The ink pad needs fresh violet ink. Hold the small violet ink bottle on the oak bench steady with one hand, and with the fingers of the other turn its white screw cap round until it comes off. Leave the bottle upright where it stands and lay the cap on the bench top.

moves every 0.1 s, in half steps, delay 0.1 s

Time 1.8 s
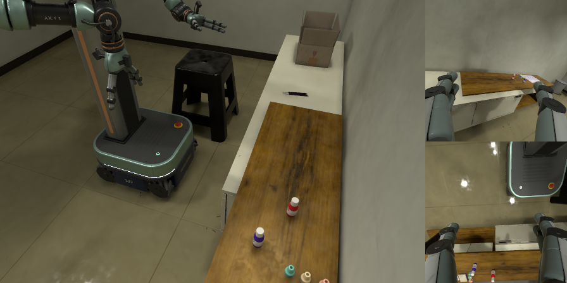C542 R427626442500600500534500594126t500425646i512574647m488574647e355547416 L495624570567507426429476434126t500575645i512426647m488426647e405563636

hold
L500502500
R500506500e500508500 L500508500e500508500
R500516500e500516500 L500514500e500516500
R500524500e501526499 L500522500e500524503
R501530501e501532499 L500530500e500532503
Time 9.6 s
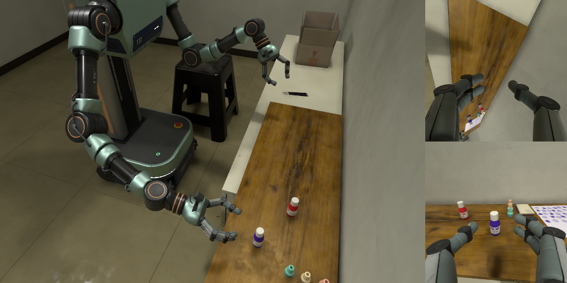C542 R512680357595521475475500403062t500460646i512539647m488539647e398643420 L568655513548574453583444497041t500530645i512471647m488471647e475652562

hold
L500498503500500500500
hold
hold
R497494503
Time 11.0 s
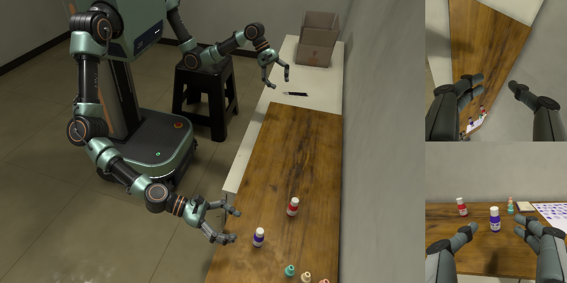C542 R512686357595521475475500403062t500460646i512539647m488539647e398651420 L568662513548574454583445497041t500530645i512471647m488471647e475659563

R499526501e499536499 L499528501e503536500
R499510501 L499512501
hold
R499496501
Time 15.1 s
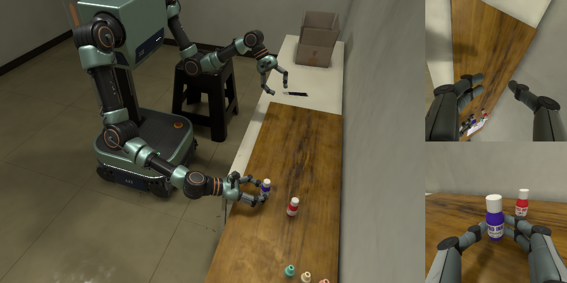C542 R541694402597520510510500401025t500478645i512520647m488520647e417664436 L568667513548574454583444497041t500530645i512471647m488471647e475664563

R524496599500478500500
R523498601500478500500
R524498599500478500500
R526496600500478500500 L501498501
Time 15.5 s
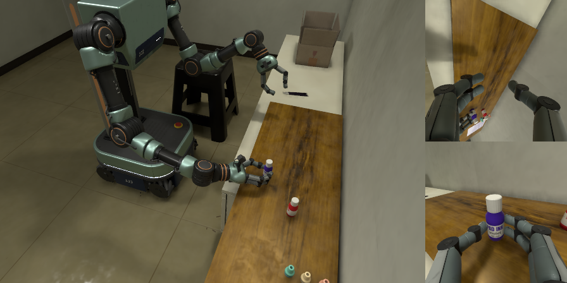C542 R546694423595521525525500403025t500478645i512520647m488520647e421667444 L568667513548574454583444497041t500530645i512471647m488471647e475664562

R526496600500478500500 L511504494504500504500
R524498599500478500500 L520512486511502512500
R524498602500478500500 L527518476515502519500
R526498598500478500500 L527522473520502523500
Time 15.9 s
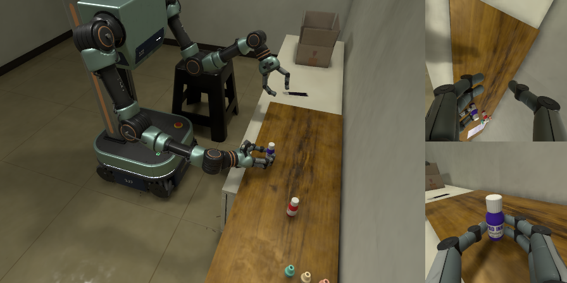C542 R552694445589521540541500409025t500478645i512520647m488520647e428668453 L571669511543579457586450493041t500530645i512471647m488471647e481659559

R524498599500478500500 L519518469523504523500
R524498602500478500500 L511514470523506523500
R524496602500478500500 L501510469523506523500
R526496600500478500500 L494508471525506523500
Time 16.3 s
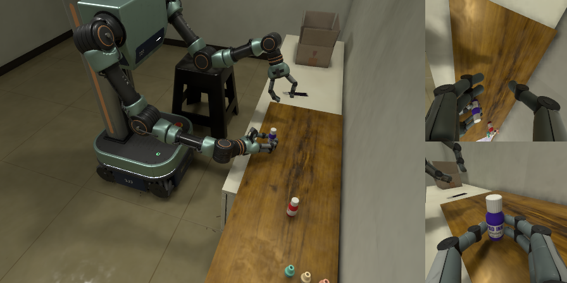C542 R557694467582521553554500416025t500478645i512520647m488520647e436666462 L575674505527591470593467484041t500530645i512471647m488471647e491647551

R524498599500478500500 L484504473524508521500
R523500595500478500500 L479500476524508521500
R521502585500480500500 L472498478525510520500
R517506568500484500500 L468496479525510517500
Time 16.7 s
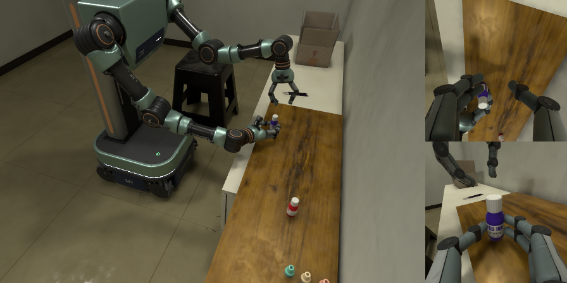C542 R562694488573520566567500426025t500478645i512520647m488520647e446661469 L571675500510599486596487474041t500530645i512471647m488471647e497635543

R509510541 L471496485519508514500
R504510522499496501500 L477494490515506510500
R500506506
L494496500
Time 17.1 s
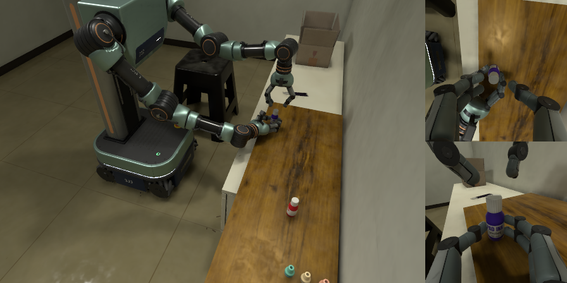C542 R564696496568521570571500430025t500478645i512520647m488520647e450658470 L565675497501600499595499468041t500530645i512471647m488471647e498628539

L499498501500500500500
hold
hold
R497498500
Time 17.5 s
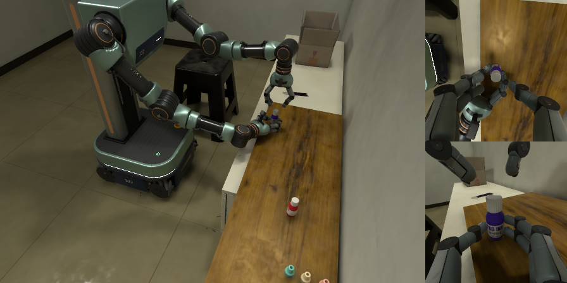C542 R564697496568521570571500430025t500478645i512520647m488520647e450658470 L565675497500600500595500468041t500530645i512471647m488471647e499628539

hold
L496496502
L496494502
hold
hold
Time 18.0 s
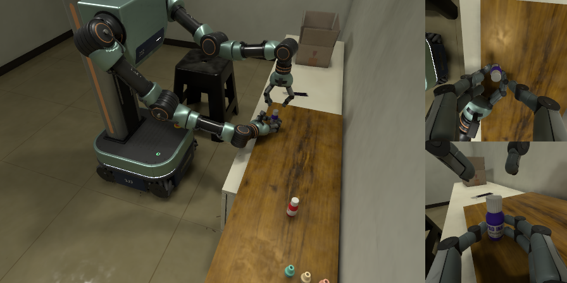C542 R564697496568521570571500430025t500478645i512520647m488520647e450658470 L565674497500600500595499468041t500530645i512471647m488471647e498629539

hold
R500500500t500517494i500486495m500486495 L499522499t500496500i500505500m500505500
R500502500t500527488i500478491m500478491 L500544494
Rt500529486i500476490m500476490 L498550496501502501500t500496500
R497504500t500530486i500476490m500476490 L500538497500502500500t500497499
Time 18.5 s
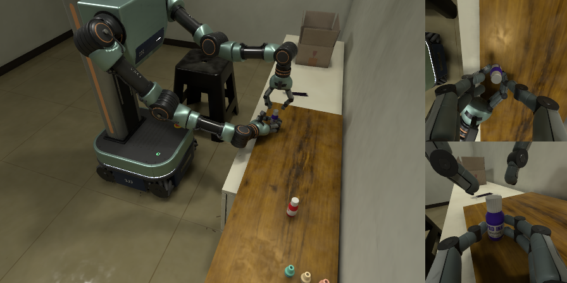C542 R564697496568521570571500430024t500478645i512519646m488519646e450658469 L565680496500600500595500468035t500526645i512475646m488475646e499628539

L500520500t500489497i500508498m500508498
Lt500498500i500502500m500502500
R497504500 L499500501t500493498i500507498m500507498
Lt500505502i500497501m500497501
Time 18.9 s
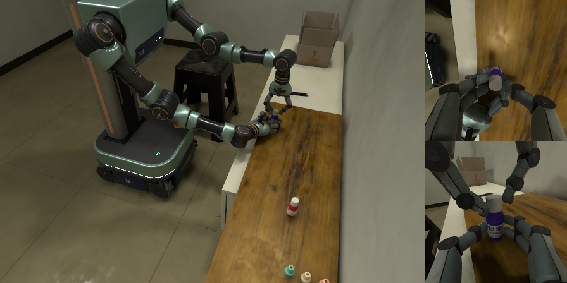C542 R564697496569521570571500430023t500479645i512519646m488519646e450658469 L565684496500600500594500467024t500520644i512479646m488479646e499629540

Lt500499502i500502501m500502501
Lt500499502i500502501m500502501
hold
Lt500495500i500505500m500505500
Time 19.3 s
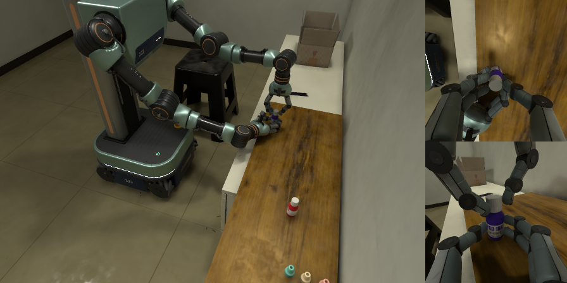C542 R564697496569521570571500430023t500479645i512519646m488519646e450658469 L565685496500600500594500467021t500519646i512482646m488482646e499629540

Lt500495500i500505500m500505500
Lt500495500
Lt500500499i500499500m500505500
L497498500t500501499m500505500
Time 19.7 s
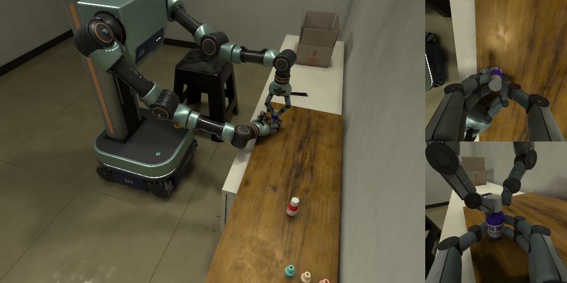C542 R564697496569521570571500430023t500479645i512519646m488519646e450658469 L565684496500600500594500467016t500518646i512483647m488487647e499629540

Lt500497499i500502499m500501500
Lt500484494i500511496m500508496
Lt500476490i500518493m500514493
Lt500479491i500516494
Lt500478489i500519492m500514493
Lt500476487i500521491m500516492
Lt500473485i500523490m500518491
Lt500470483i500525488m500520490
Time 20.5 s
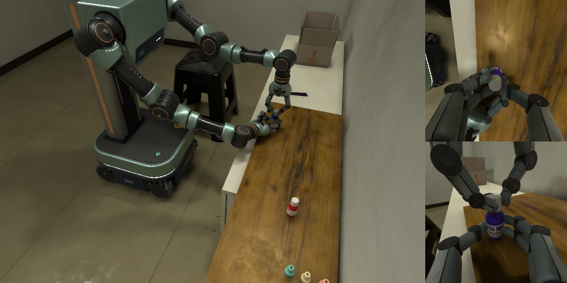C542 R564697496568521570572500430023t500479645i512519646m488519646e450658469 L565685496500600500594500467010t500514645i512485646m488490645e499629540

Lt500471483
L499496501500496500500
L499496501500476500500m500519491
L499496501500456500500
L499496501500444500500
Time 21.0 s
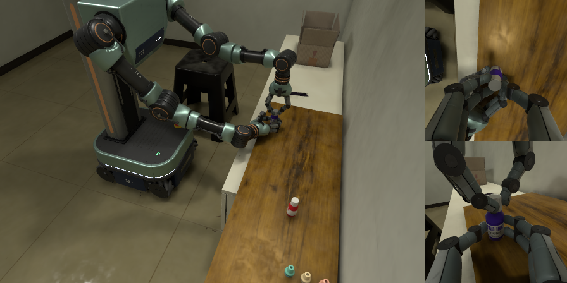C542 R564697496568521570572500430023t500479645i512519646m488519646e450658469 L565685496500600500598500482010t500514645i512484646m488491645e499629540

L500496503500442500500
L500496503500442500500
L500496503500440500500i500528487m500509496
Rt500528487i500475489m500474489 L499496504500440500500
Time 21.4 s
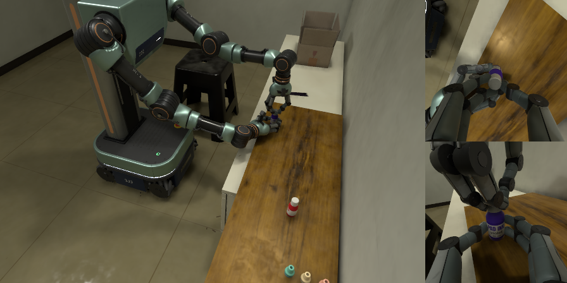C542 R564697496568521571572499431023t500480644i512520647m488520647e451658469 L566685496500600500597500523007t500514644i512484646m488496643e499628540

L499496504500440500500i500526488
L499496504500440500500
L499498504500442500500i500528486m500512494
L497498503500464500500i500531485m500507497
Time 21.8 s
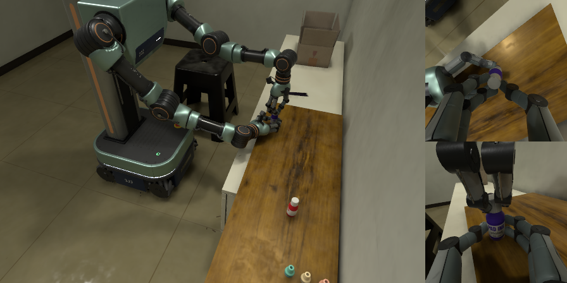C542 R564697496568521571572499431023t500480644i512519647m488520647e451658469 L566684496500600500580500560003t500511643i512482647m488500642e499628540

L497498503500484500500t500474485i500533483m500501499
Li500532484m500499501
Li500531485
Lt500481489i500523490
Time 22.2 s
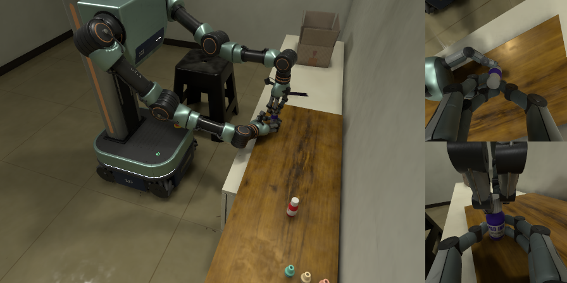C542 R564697496568520571572499431023t500480644i512519647m488520647e451658469 L566684496500600500576500565003t500510643i512481647m488499642e499628540

L496498502t500493497i500509497
Lt500501500i500501500
L496498502t500503500i500499500m500498499
Lt500503500i500497500m500497500
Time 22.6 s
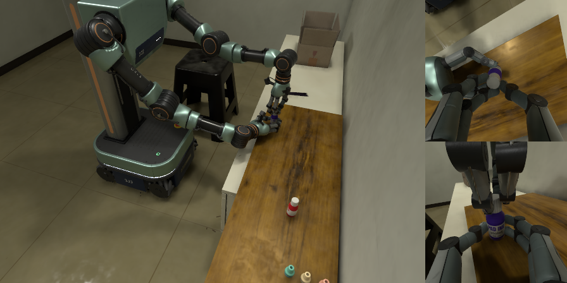C542 R564697496568520571572499431023t500480644i512519647m488520647e451658469 L566684496500600500576500565007t500513644i512480648m488499642e499628540

Lt500503500i500496500m500495500
Lt500510500i500493499m500481503
Lt500511501m500475504
Lt500508501i500499499m500472505
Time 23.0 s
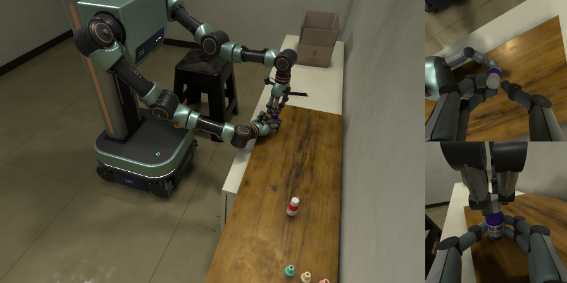C542 R564697496568521570572499430023t500479645i512519646m488519647e450658469 L566684496500600500576500566024t500521644i512474647m488488643e499628540

Lt500503501i500502500m500477504
L497498500500504500500i500503500m500495502
L497498500500522500500m500504500
L497498500500544500500m500508500
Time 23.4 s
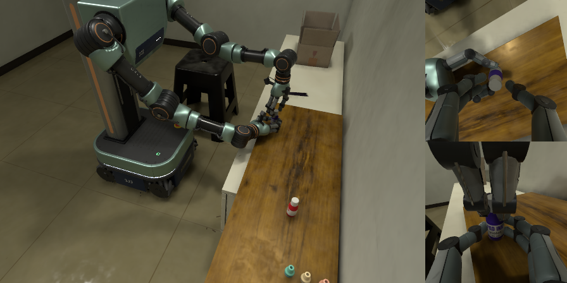C542 R564697496568521570571500430023t500479645i512519647m488519647e451658469 L566684496500600500580500560034t500525645i512476647m488471647e499628540

L497498500500566500500
L497498500500584500500m500503500
R497504500500500500500 L497500500500592500500
L499500499500590500500
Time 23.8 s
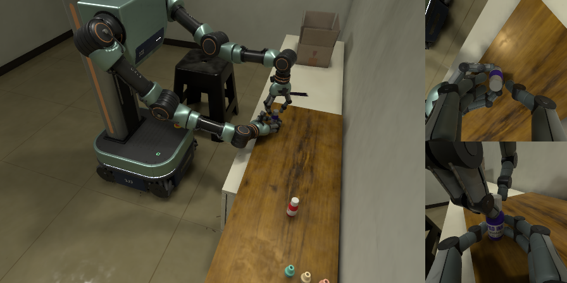C542 R564697496568521570571500430023t500479645i512519647m488519647e451658469 L565684496500600500600500508032t500525645i512476647m488476647e499628540

L499498499500574500500
L497496500500556500500
L497498500500530500500
hold
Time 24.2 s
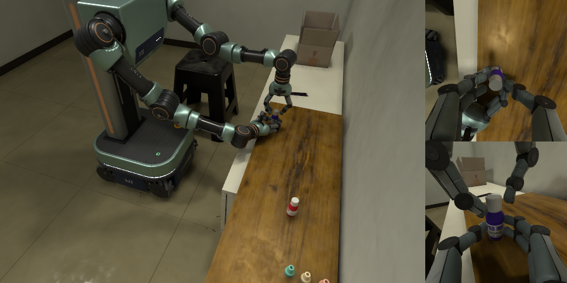C542 R564697496569520570571500430023t500479645i512519647m488519647e451658469 L565684496500600500594500467031t500525645i512476647m488476647e499628540

hold
hold
Lt500496500i500505500m500506500
L500498503
Lt500496500i500505500
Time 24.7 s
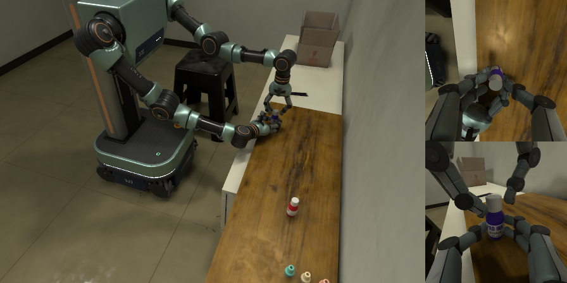C542 R564697496569520570571500430023t500479645i512519647m488519647e451658469 L565684496500600500594500467026t500522645i512479647m488480647e499628540

Lt500496500i500505500m500506500
Lt500496500i500505500m500506500
Lt500496500i500505500m500506500
Lt500496501i500506500m500506500
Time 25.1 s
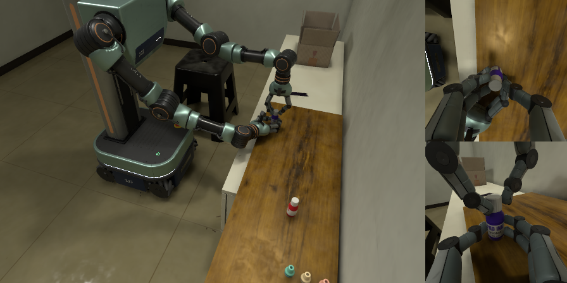C542 R564697496569520570571500430023t500479645i512519647m488519647e451658469 L565684496500600500594500467016t500518645i512483647m488486647e499628540

Lt500501500i500501499m500501499
Lt500489495i500509496m500509496
Lt500478489i500518492m500518492
Lt500470483i500524489m500524488
Lm500522489
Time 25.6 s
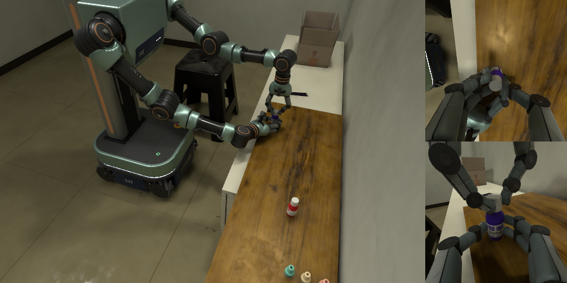C542 R564697496569520570571500430023t500479645i512519647m488519647e451658469 L565685496500600500594500467011t500516645i512486646m488489646e499628540

Li500523489
Li500524489
hold
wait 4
L500496500499476499500
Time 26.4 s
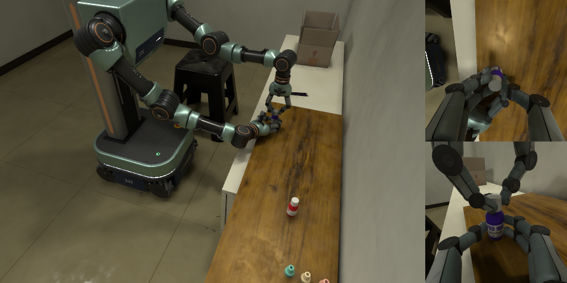C542 R564697496568520570572500430023t500479645i512519647m488519647e451658469 L565685496500600500594500467010t500515644i512486646m488490646e499628540

L500496500499454499500
Rt500528487i500475488m500475488 L499496501500444500500
L499496501500442500500
L500496503500440500500
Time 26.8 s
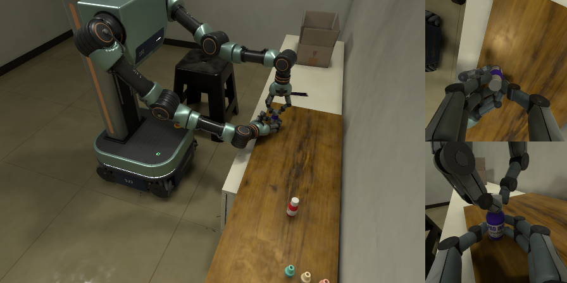C542 R564697496568520571572500431023t500479644i512519647m488519647e451657469 L566685496500600500600500503009t500515644i512485647m488492645e499628540

L500496503500442500500i500526487m500516492
L500496503500442500500t500473485m500510496
L499496504500442500500
L499498504501440499500i500525488m500512495
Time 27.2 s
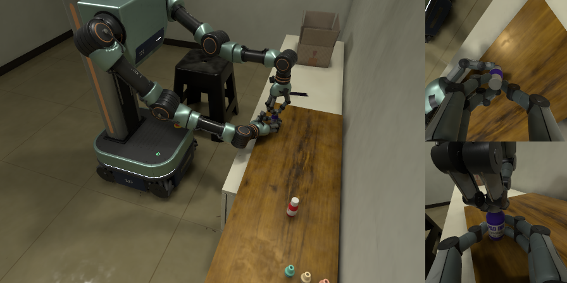C542 R564697496568520571572500431023t500480644i512520647m488520647e451657469 L566684496500600500591500542009t500515644i512485647m488493645e499628540

Rt500526489i500473487 L499498504501444499500m500514493
L497498503500462500500i500527487m500516493
Li500530485m500507497
Lt500476486i500532483m500501499
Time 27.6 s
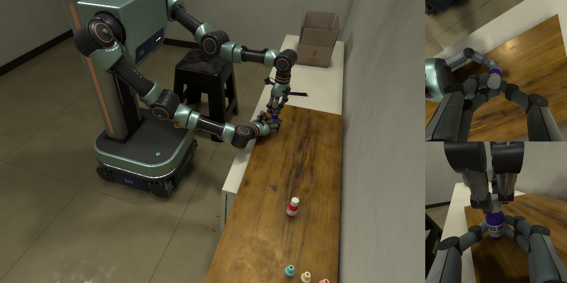C542 R564697496568520571572499431023t500479644i512519647m488520647e451658469 L566684496500600500576500565003t500512643i512482647m488502641e499628540

hold
Lt500481490i500525489m500500501
Lt500493497i500509497m500501500
Lt500501500i500499500m500501500
Lt500502500i500498500m500498500
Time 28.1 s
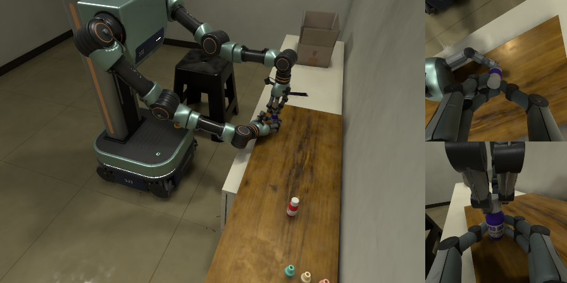C542 R564697496568520571572499431023t500479644i512519647m488519647e451658469 L566684496500600500576500565005t500513644i512481648m488501642e499628540

Lt500503500i500497500m500497500
Rt500528487i500476488 Lt500503500i500497500m500495500
Lt500509501i500495499m500481503
Lt500510501i500496499m500476504
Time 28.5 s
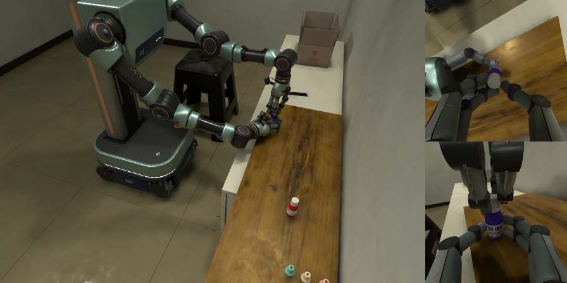C542 R564697496568520570572500430023t500477645i512517646m488518646e451658469 L566684497500600500576500565014t500518644i512477648m488496642e499628540

Ri500477490m500477490 Lt500506501i500498499m500473504
L497500500t500502501i500501500m500478503
L499498499500504500500i500502500m500495501
L499498499500522500500m500504501
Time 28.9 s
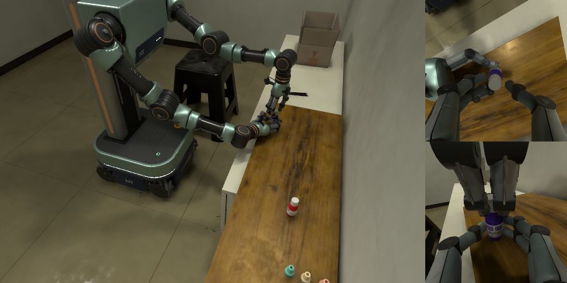C542 R564697496568520570571500430023t500478645i512518646m488518646e451658469 L566684496500600500576500565034t500524645i512476647m488470647e499628540

L497498500500544500500m500508500
L497498500499566499500
L497500500499584499500
L497500500500590500500
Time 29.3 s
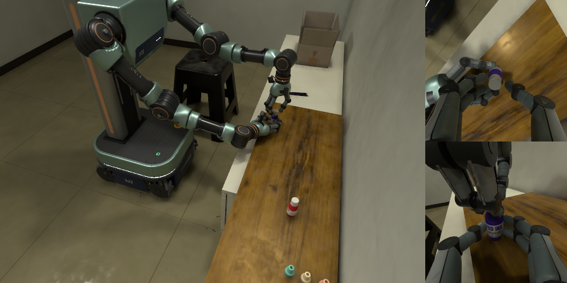C542 R564697496568520570571500430023t500478645i512518646m488518646e451658469 L566684496500600500597500525030t500524645i512477647m488477647e499629540

Rt500530486 L497498500500590500500
L497498500500576500500
L499500501500554500500
L499498501500528500500
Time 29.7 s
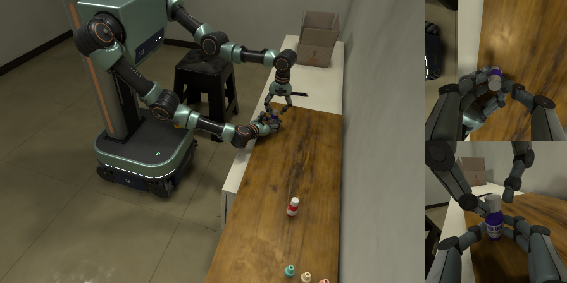C542 R564697496568520570571500430023t500478645i512518646m488518646e451658469 L566685496500600500596500471030t500524645i512477647m488477647e499628540

L499498501500510500500
hold
hold
Lt500496500i500505500m500505500
Lt500495500
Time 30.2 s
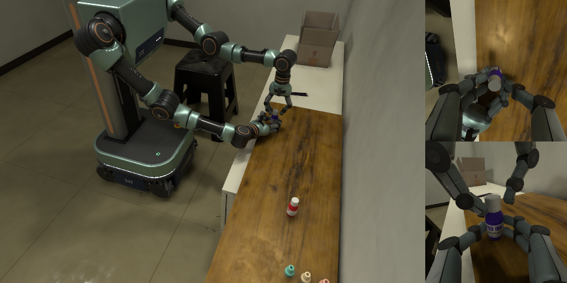C542 R564697496568520570571500430023t500478645i512518646m488518646e451658469 L566685496500600500594500467029t500524645i512477647m488477647e499628540

Lt500495500i500506500m500505500
Lt500495500i500506500m500506500
Lt500495500i500506500m500506500
Lt500495500i500501500m500506500
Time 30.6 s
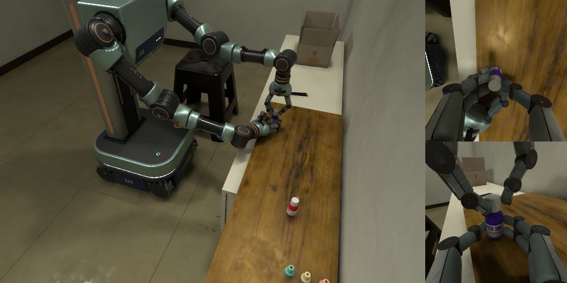C542 R564697496569520570571500430023t500478645i512518646m488518646e451658469 L566685496500600500594500467018t500518645i512482647m488484647e499628540

Lt500501500i500500499m500506500
Lt500494498i500507498m500505498
Lt500483492i500517494m500513494
Lt500477489i500521492m500516492
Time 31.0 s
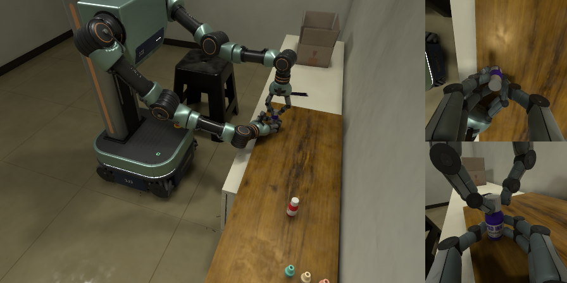C542 R564697496569520570571500430023t500478645i512518646m488518646e451658469 L565685496500600500594500467013t500516645i512484647m488488647e499628540

Li500519492
Rm500478491 Li500519492
Lt500476488i500521491m500517493
Lt500474485i500524489m500519491
Lt500471484i500526488m500521490
L499496501500496500500
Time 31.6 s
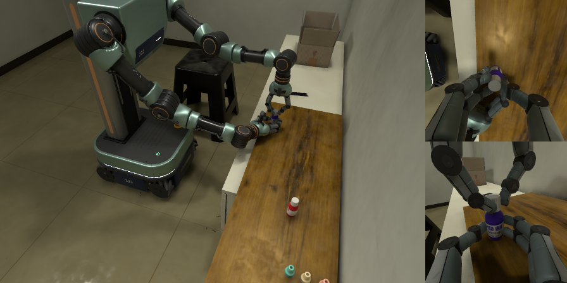C542 R564697496568520570571500430023t500478645i512518646m488518646e451658469 L566685496500600500594500467010t500514645i512485647m488489646e499628540

L499496501500478500500t500472484
L500496503500456500500
L500496503500444500500
L499496501499442499500
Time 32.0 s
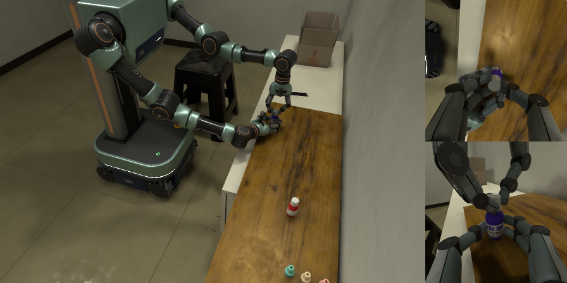C542 R564697496568520570572500430023t500479645i512519647m488519646e451658469 L566685496500600500600500492010t500514645i512484647m488490646e499628540

L499496501501442499500
Rt500528487i500475488m500475489 L500496503500442500500
L500496503500442500500i500528487m500515492
L499496504500440500500
